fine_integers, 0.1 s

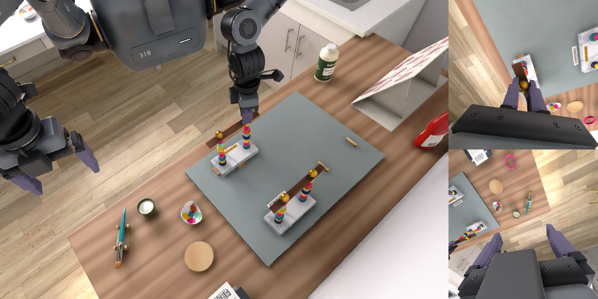R 530 -313 432, 0 0 -100, 0 -100 0, 94. L 396 127 205, -1 0 -100, 95 -30 -1, 21. Base. Camera 892 -130 894, -51 18 -84, 42 91 -6
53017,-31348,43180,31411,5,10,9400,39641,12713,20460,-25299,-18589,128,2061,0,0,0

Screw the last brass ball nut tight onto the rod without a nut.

53036,-31328,43188,31411,6,11,9400,39734,12809,20460,-29024,-12056,9,6,2,0,0
